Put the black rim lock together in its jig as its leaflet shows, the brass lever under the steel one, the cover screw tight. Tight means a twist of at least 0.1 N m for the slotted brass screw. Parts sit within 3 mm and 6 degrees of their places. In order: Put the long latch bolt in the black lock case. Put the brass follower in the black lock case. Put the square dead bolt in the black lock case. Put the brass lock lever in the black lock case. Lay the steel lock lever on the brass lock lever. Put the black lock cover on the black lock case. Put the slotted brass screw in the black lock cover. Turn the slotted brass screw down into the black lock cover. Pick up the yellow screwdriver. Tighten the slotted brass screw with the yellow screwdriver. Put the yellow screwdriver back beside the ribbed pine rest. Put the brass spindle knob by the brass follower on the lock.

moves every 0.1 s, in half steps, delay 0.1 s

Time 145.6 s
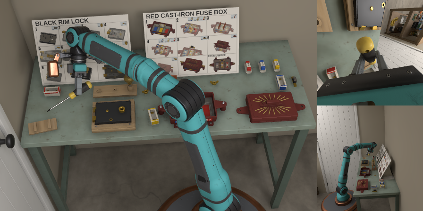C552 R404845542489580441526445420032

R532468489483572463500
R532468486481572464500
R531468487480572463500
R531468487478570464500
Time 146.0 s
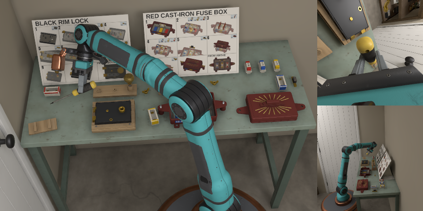C552 R408840540481577439482436425032

R530468490477566462500
R529470489476564463500
R529470489474560465500
R529472489474560465500
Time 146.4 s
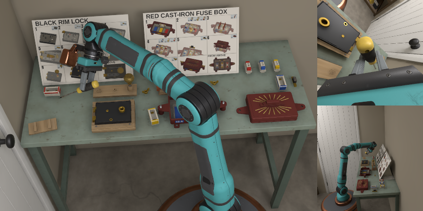C552 R413836539473574438445435447032

R529470489472560466500
R529470489472560466500
R527470490471560464500
R530470490471560464500
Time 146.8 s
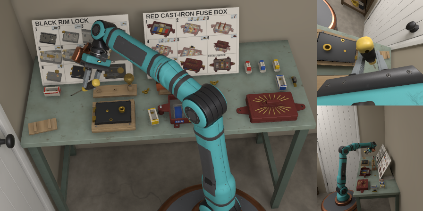C552 R417832537467570437423441475032

R527470490468558464500
R527470490468556464500
R527470490467554465500
R528470491465554466500
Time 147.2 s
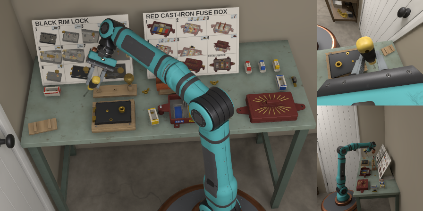C552 R421827536459566437410459516032

R527470490464552467500
R527470490461552471500
R526472491461550474500
R521480492462546478500
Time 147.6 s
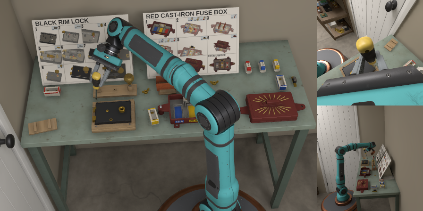C552 R426823535452561437414482548032

R518492491468538484500
R512508493477526489500
R508522497
R503520498
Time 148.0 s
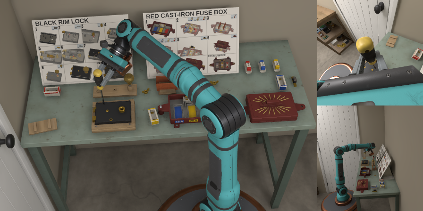C552 R428823534444554437425498566032

hold
hold
R502498496
hold
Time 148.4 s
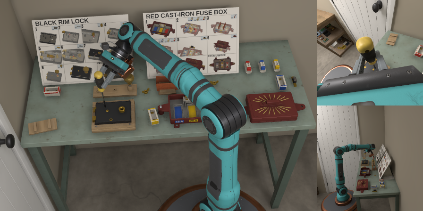C552 R428825534443554438426500567032

hold
R504498495
R507498492
R509500488
R511500487
R509500486
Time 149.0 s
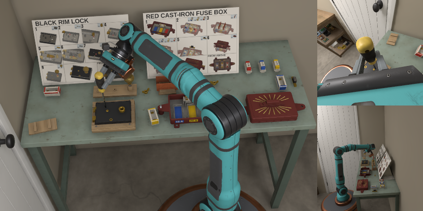C552 R429825533443554438426500567032

R511500487
R507504490
R505506494
R502510496
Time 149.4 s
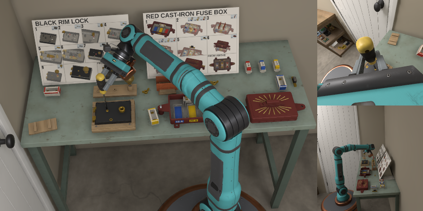C552 R430826531443554438426500567032

R502510496
R502508496
hold
hold
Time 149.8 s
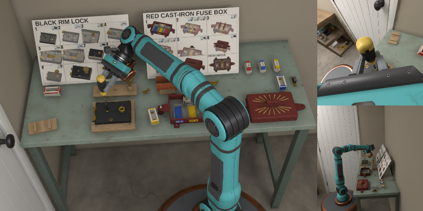C552 R430828531443554437426500567032

R502500499500506500500
R502500499500510500500
R500500500500518500500
R499500498500522500500
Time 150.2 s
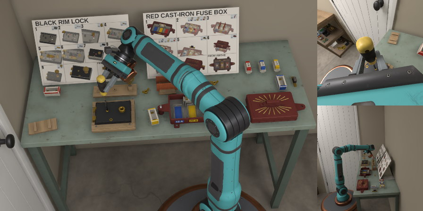C552 R430828531441553439428500569032

R499500498500526500500
R500500497500528500500
R502500499500528500500
R502500499500528500500
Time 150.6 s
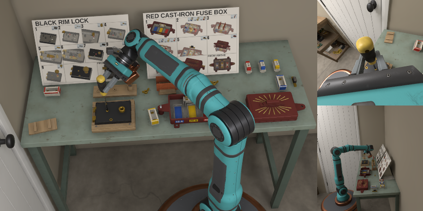C552 R430828531433553448438499578032

R500500500500528497500
R500500500500528497500
R502500499500528497500
R502500499499528498500
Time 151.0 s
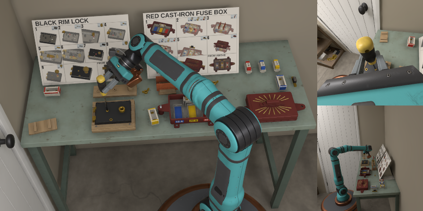C552 R430828532427553457449499586032

R502500499500528500500
R502500499500528497500
R502500499500530497500
R502500499500528497500
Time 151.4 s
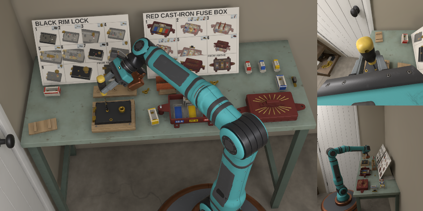C552 R430828532421553470464499593032

R502500499500524500500
R502500499500518500500
R502500499499514498500
R499500498499512498500
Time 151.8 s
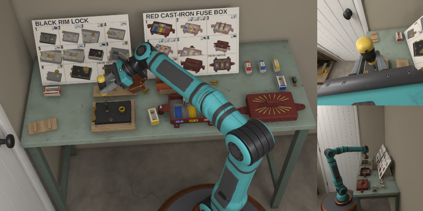C552 R430828532418553479475499597032

R500500497499512498500
R500500497499510498500
R500498497500498500500
hold
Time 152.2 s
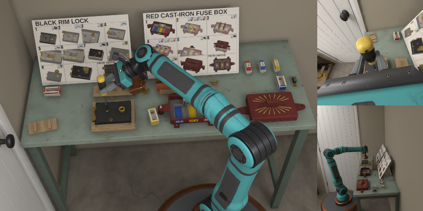C552 R430828532417553484480499598032

hold
hold
hold
R500498497500504500500
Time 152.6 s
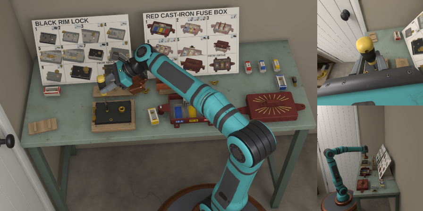C552 R430828532417553482478500598032

R502498499500508500500
R502498499500510500500
R502498499500510500500
R500498497500508500500
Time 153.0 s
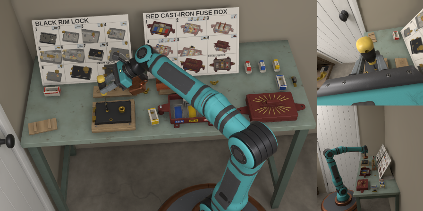C552 R430828532417553484481500598032

hold
hold
hold
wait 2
R502498499500506500500
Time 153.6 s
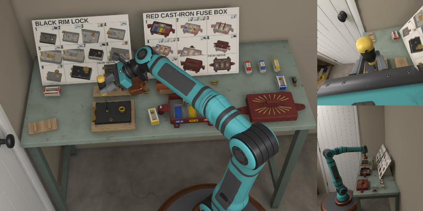C552 R430828532416553486484500599032

R502498499500510500500
R502498499500514500500
R502498499500514500500
hold
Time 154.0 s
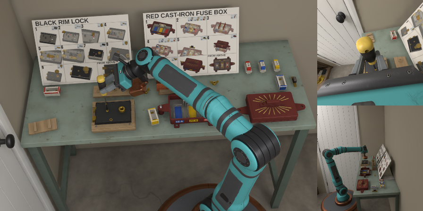C552 R430828532416553490488499599032

hold
R500498497500504500500
hold
hold
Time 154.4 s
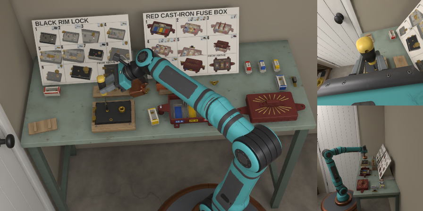C552 R430828532416553492490499600032

hold
R502498499500508500500
R502498499500514500500
R502498499500520500500
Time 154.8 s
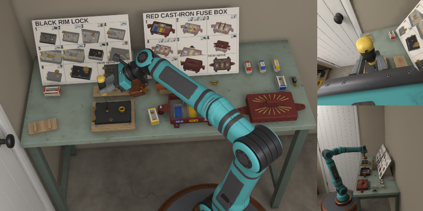C552 R430828532415553493492499600032

R502498499500522500500
R502498499500524500500
R502498499499524498500
R502498499499518498500
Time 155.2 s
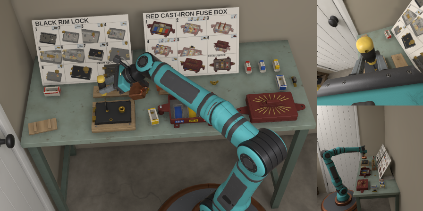C552 R430828532415553504504499600032

hold
hold
R500498497500500500500
hold
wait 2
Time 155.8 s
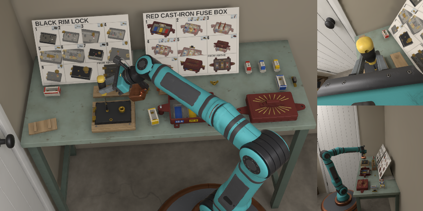C552 R430828533415553506507499600032

hold
R500498497500496500500
R500494497500490500500
R500482497500488500500
R500470497502486499500
R496470498508482497500
